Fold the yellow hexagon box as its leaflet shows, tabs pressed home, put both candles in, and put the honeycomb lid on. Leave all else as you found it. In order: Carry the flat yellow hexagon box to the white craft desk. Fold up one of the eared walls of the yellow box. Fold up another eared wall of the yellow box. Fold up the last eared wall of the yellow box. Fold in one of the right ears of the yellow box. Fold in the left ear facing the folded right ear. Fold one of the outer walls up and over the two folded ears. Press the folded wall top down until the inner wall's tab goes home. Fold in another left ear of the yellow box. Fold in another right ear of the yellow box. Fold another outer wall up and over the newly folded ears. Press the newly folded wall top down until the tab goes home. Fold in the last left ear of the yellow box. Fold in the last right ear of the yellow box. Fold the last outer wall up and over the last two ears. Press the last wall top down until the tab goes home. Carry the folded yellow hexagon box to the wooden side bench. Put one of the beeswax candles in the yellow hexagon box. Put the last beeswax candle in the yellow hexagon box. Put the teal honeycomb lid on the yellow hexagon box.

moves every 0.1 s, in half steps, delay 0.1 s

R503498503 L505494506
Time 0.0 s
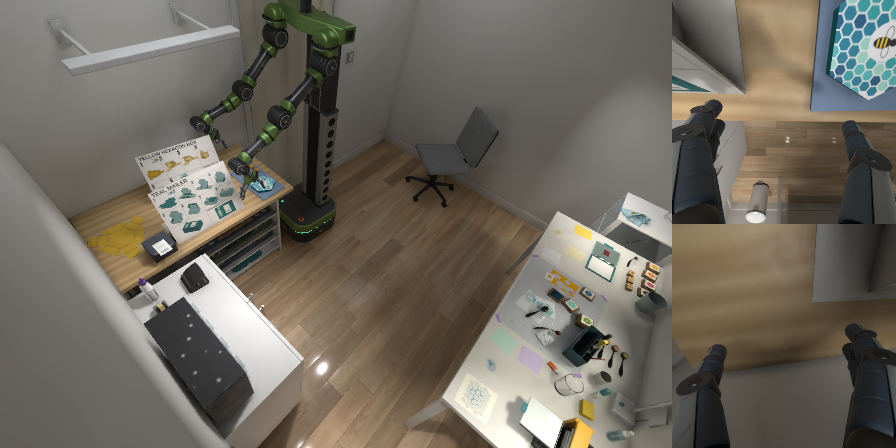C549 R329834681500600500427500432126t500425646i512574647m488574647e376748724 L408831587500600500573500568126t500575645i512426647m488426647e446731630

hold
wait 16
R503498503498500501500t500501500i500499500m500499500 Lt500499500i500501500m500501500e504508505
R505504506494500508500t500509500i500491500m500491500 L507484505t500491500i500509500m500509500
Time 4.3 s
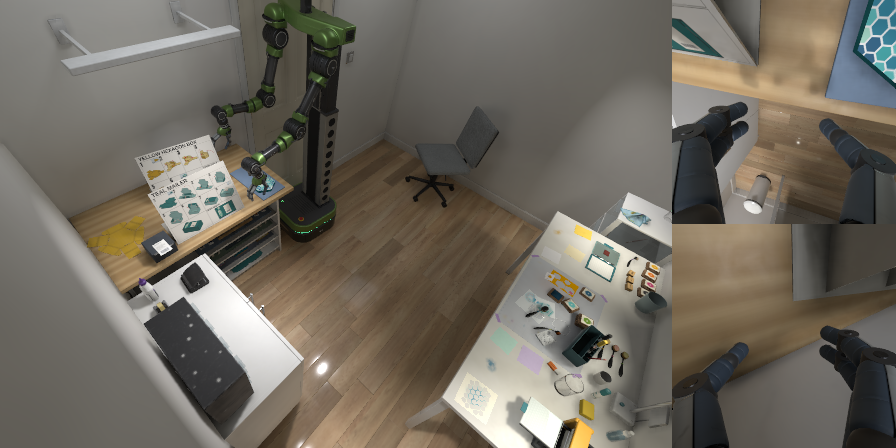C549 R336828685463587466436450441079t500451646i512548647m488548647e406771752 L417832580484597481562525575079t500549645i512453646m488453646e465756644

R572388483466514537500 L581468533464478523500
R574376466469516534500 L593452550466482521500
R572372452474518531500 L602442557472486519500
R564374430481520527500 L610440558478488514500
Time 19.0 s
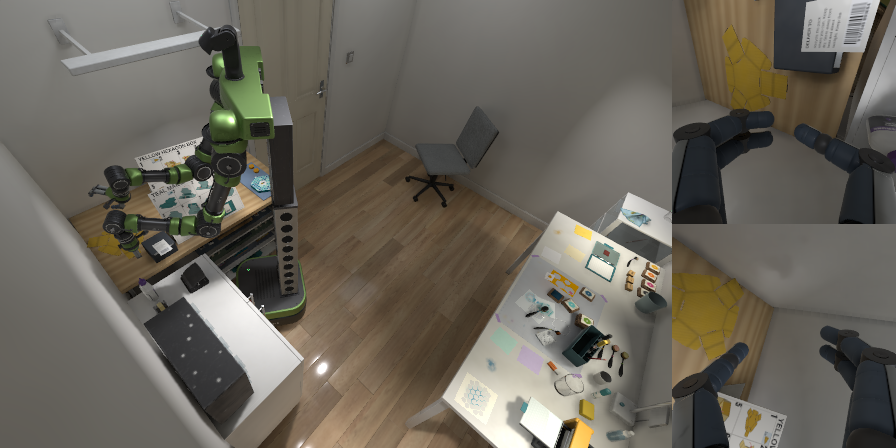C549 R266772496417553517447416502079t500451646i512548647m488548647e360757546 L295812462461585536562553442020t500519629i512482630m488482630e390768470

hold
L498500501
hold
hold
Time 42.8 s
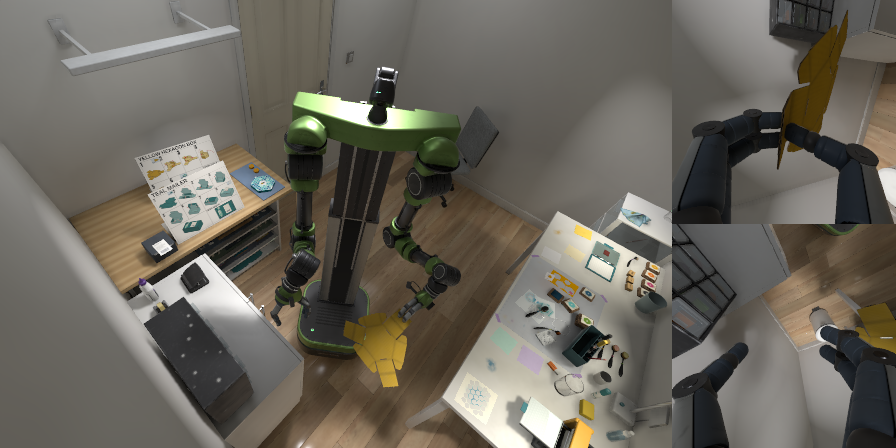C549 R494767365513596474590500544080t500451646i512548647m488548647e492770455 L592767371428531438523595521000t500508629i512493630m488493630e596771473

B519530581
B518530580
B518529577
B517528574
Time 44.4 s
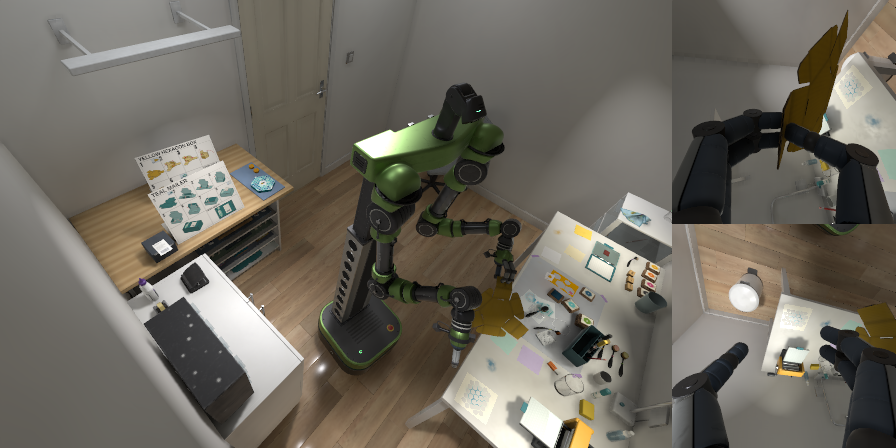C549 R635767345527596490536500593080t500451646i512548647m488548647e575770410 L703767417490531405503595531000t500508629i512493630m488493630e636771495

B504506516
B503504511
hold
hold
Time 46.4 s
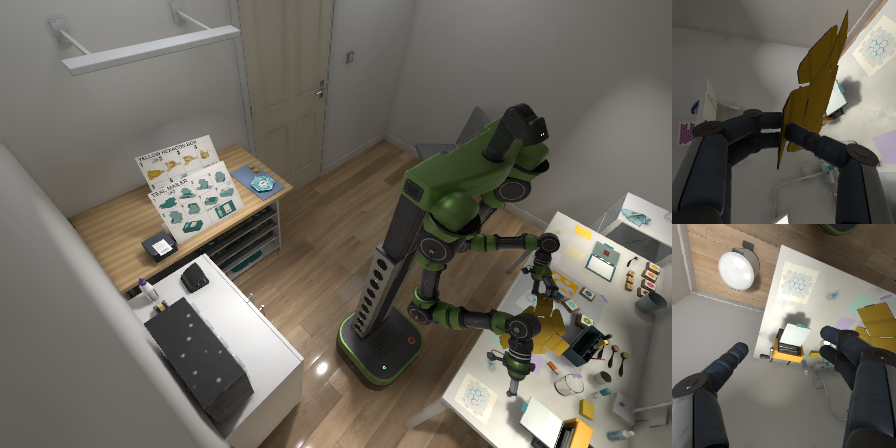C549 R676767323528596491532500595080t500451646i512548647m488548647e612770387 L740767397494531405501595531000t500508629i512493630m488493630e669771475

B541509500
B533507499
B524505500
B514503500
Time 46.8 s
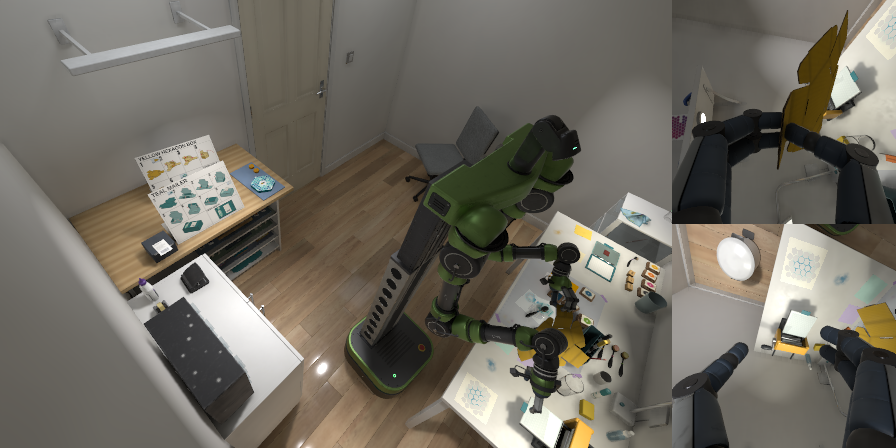C549 R690767313527596491532500595080t500451646i512548647m488548647e626770376 L755768387494531405501595531000t500508629i512493630m488493630e684771464

hold
hold
hold
hold
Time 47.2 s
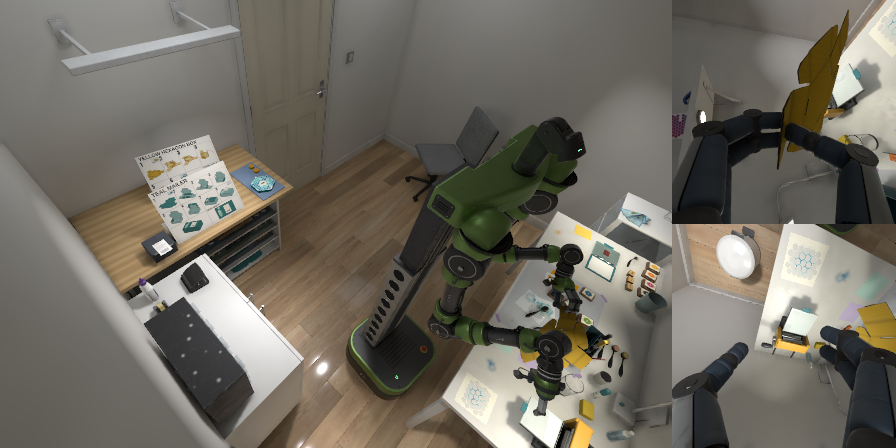C549 R691767312528596491532500595080t500451646i512548647m488548647e629770374 L755767386494531405501595531000t500508629i512493630m488493630e686771462

hold
hold
hold
hold
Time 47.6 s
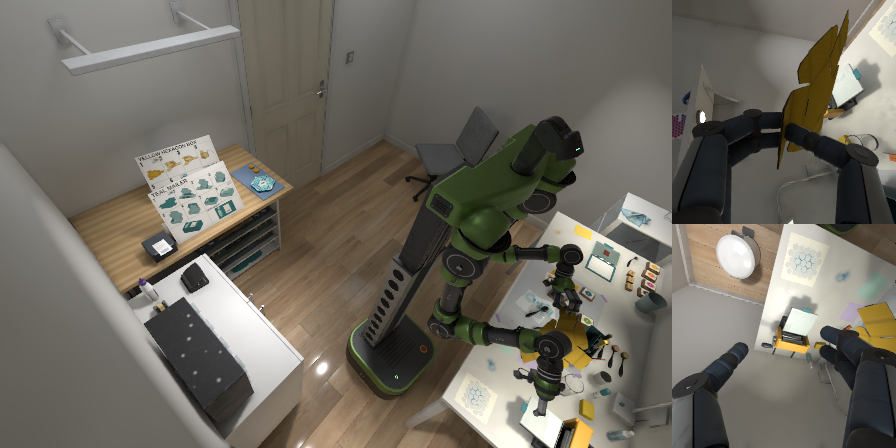C549 R691767311528596491532500595080t500451646i512548647m488548647e629770373 L756767386494531405501595531000t500508629i512493630m488493630e687771462

hold
hold
hold
hold
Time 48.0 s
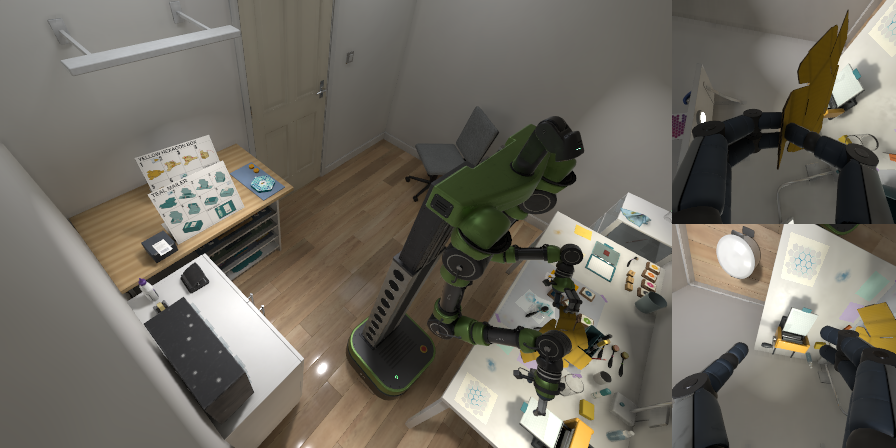C549 R691767312528596491532500595080t500451646i512548647m488548647e629770373 L755767386494531405501595531000t500508629i512493630m488493630e687771462

R500500500 L500500500
R498506501e500506500 L498506501e500506500
R497520503e500520500 L497520503e500520500
R497538503e498538501 L497538503e500538500
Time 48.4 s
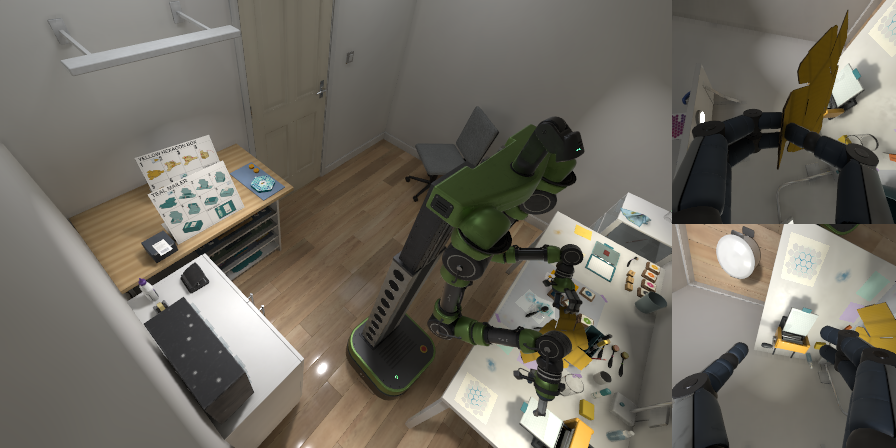C549 R691768312528596491532500595080t500451646i512548647m488548647e629770373 L756768386494531405501595531000t500508629i512493630m488493630e687771462

R497552503e497548503 L497552503e498548501
R498560501e495552504 L498560501e496550501
R500556500e497550503 L498556501e498550501
R498550501e500550500 L498550501e500550500
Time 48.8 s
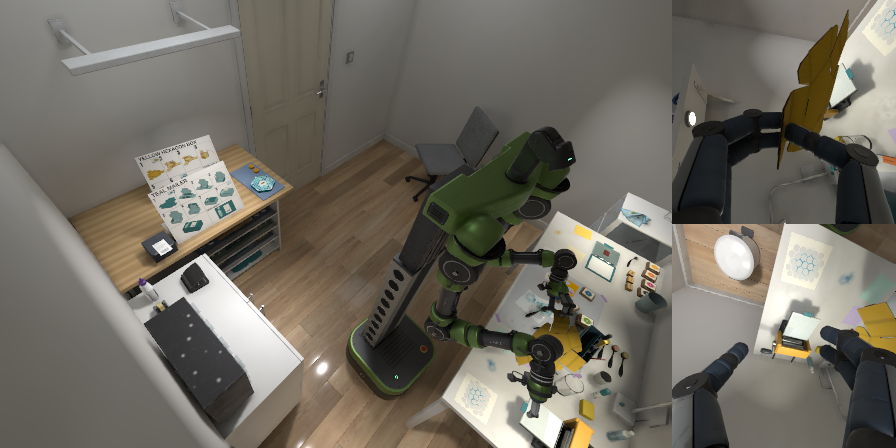C549 R691777312528596491532500595080t500451646i512548647m488548647e629778374 L756777386494531405501595531000t500508629i512493630m488493630e686778462

R498546501e502550499 L498548501e502550499
R497546503e502550499 L498546501e502550499
R498540501e506548495 L498540501e506550498
R498526501e508538493 L498524501e507540496
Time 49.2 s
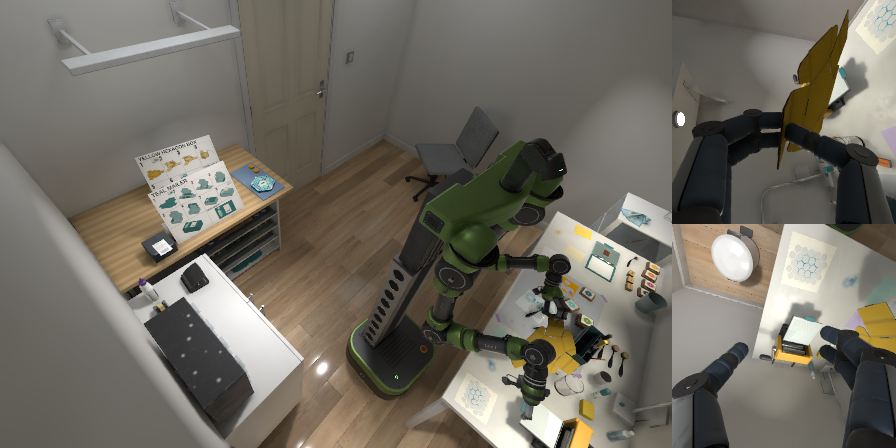C549 R691786312528596491532500595080t500451646i512548647m488548647e628787374 L756786386494531405501595531000t500508629i512493630m488493630e686787462

R498510501 L498510501
hold
hold
R502518511505508496500 L490508503500506500500
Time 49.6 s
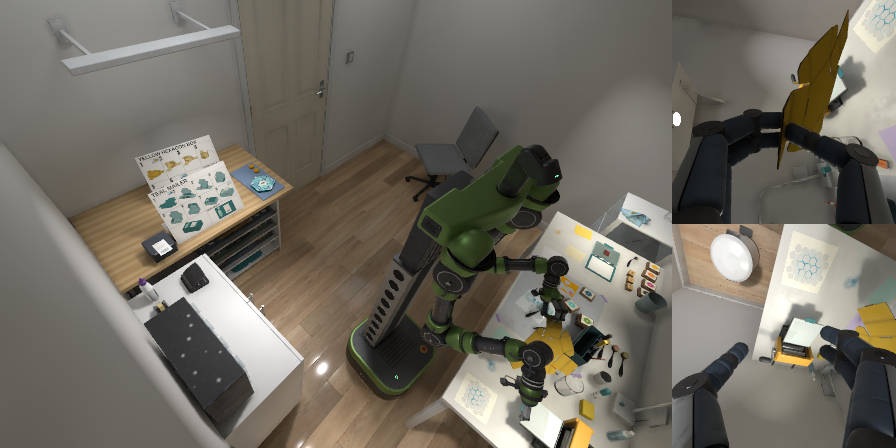C549 R691788312528596491532500595080t500451646i512548647m488548647e630791373 L756788386494531405501595531000t500508629i512493630m488493630e687792462

R507534523509516495500 L485516505502512499500
R513550534513524491500 L478526505502518499500
R516554537515528490500 L475530505502522499500
R517558538515530487500 L473536505502524499500
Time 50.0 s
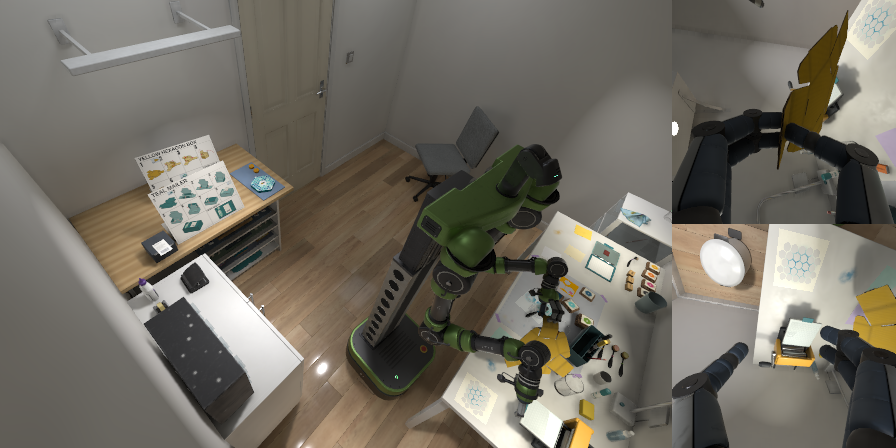C549 R693794316530595494541493591080t500451646i512548647m488548647e628792375 L753792386487532406504595532000t500508629i512493630m488493630e686792462

R518560537515532487500 L470538505503526497500
R520562538517534486500 L467542505503528497500
R521562537518536484500 L463544503503530497500
R521562537520540483500 L463548500503534497500
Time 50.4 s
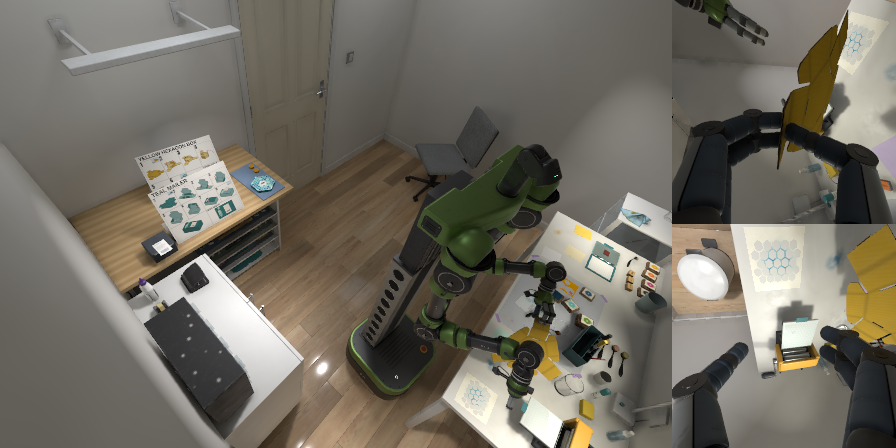C549 R697805322537593496557481580080t500451646i512548647m488548647e623792379 L748799387472533410511594532000t500508629i512493630m488493630e686792462

R521560534520540483500 L463550497503536497500
R521560534520542483500 L465550493503538497500
R520560533520544483500 L465548490503538497500
R520558530521544482500 L466546485502540499500
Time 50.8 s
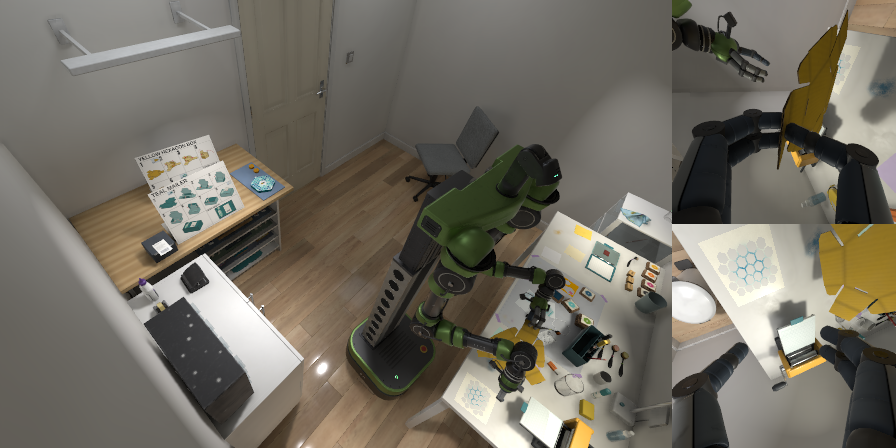C549 R701816328546589496572465560080t500451646i512548647m488548647e620793382 L741808386453535419519594530000t500508629i512493630m488493630e687792462

R520556530524546482500 L469546479500540500500
R519554528525546484500 L472544474498542501500
R519550526525548484500 L475542471500542503500
R518548524525548486500 L478542469500544503500
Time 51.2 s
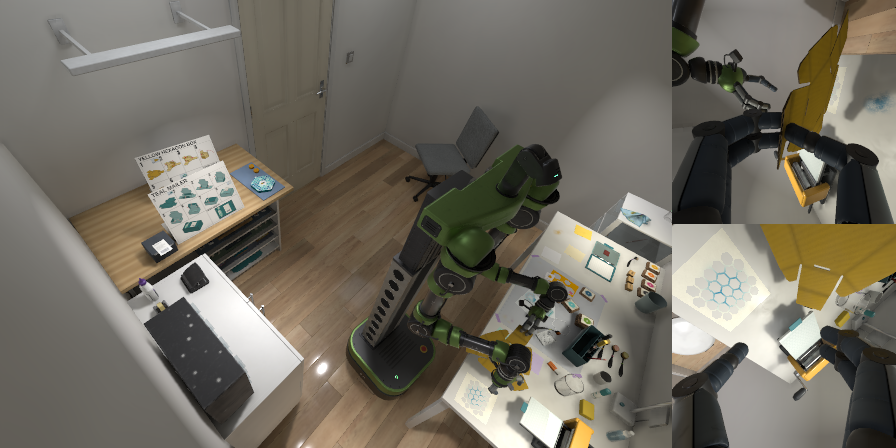C549 R705826334554584495581451532079t500451646i512548647m488548647e617793383 L735816383434535433526594524000t500508629i512493630m488493630e693793460

R518548524526548488500 L481542466500544503500
R518546524528548487500 L489546465500544500500
R517544523529548488500 L497550466500542497500
R515540521529548488500 L513556473505540490500
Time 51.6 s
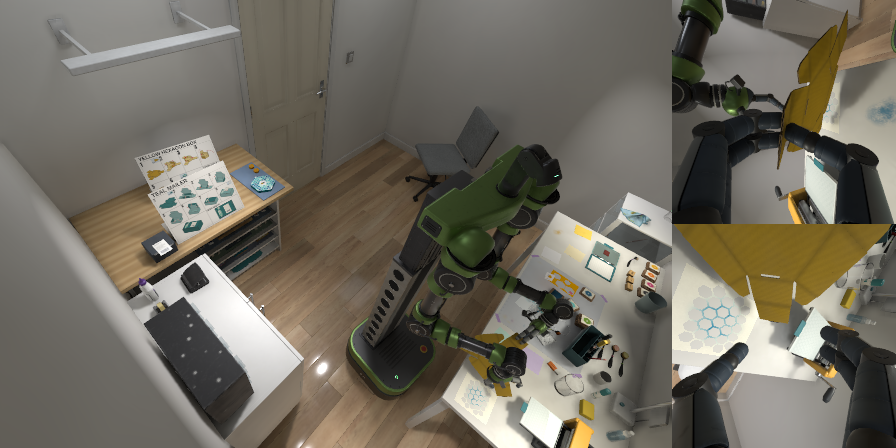C549 R709835337558581491581441498079t500451646i512548647m488548647e616793384 L732824377418534454530594516000t500508629i512493630m488493630e703793454

R514538522529548491500 L530560482507534484500
R514536522530548492500 L546562498509522477500
R514536522532546494500 L556560513509510471500
R513534521530546495500 L559560520511502467500
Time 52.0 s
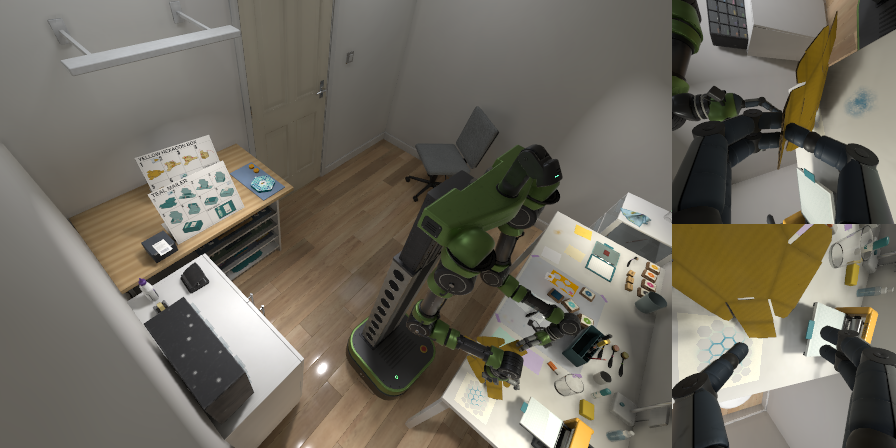C549 R712842341559580488572441464079t500451646i512548647m488548647e616793384 L738835374415544471541590514000t500508629i512493630m488493630e712791445

R513532521530546495500 L558560521513498466500
R513530521529544497500 L550562518513498466500
R514528520529544497500 L543566516511500467500
R514528520529542497500 L537568513510500468500
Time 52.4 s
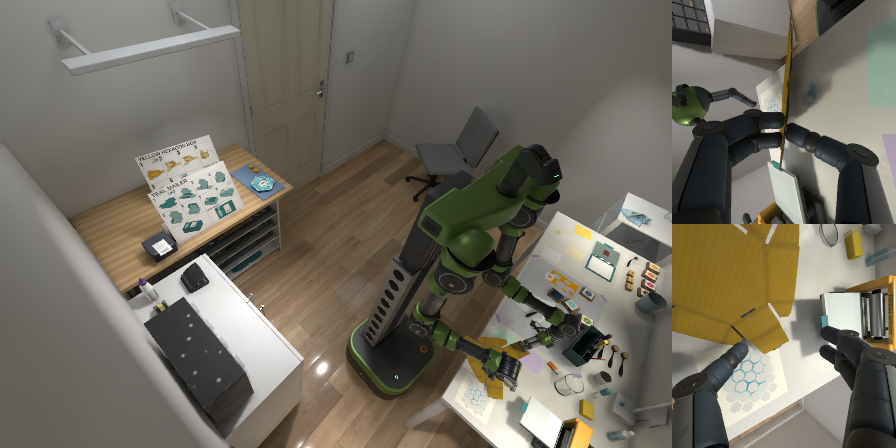C549 R715848345558580486557448436079t500451646i512548647m488548647e617793383 L748847378425562475558579520000t500508629i512493630m488493630e714791444

R514526520529540497500 L532568512508500472500
R513526521527538498500 L525566510508500472500
R513524521524538498500 L519564507509500474500
R514526520524536498500 L514562507508500475500
